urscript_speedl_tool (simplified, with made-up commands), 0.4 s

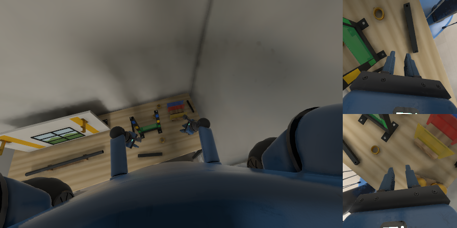R 87 856 341, -45 87 22, 43 -1 90, 32. L -236 861 231, 27 96 0, -35 9 -93, 28. Base. Camera 989, 0 88 48, 100 0 0

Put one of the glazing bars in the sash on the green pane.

right: speedl(in_tool([-0.001, 0.000, 0.000, 0.00, 0.00, 0.00]), a=5)
right: rq_move(169)
left: speedl(in_tool([0.001, -0.001, 0.000, 0.00, 0.00, 0.00]), a=5)
left: rq_move(180)
set_base([0.012, 0.079, -0.071])
